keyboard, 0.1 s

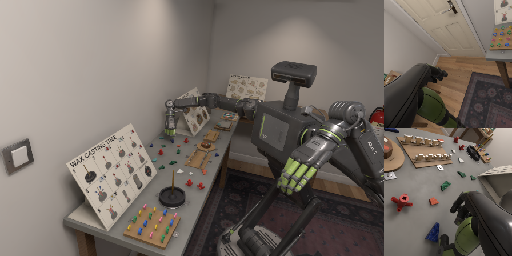R -87 696 1416, -1 100 -1, 16 -1 -99, 30, tips 16 16 107, 16 78 108, 6 43 74, -10 40 66, -21 39 60. L 320 376 538, -1 100 -1, 88 1 47, 96, tips 15 12 123, 21 -106 124, 4 -106 125, -13 -107 122, -28 -104 102. Base. Camera 736, 3 40 92, 100 -7 0

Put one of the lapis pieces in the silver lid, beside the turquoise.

R> f8 w2
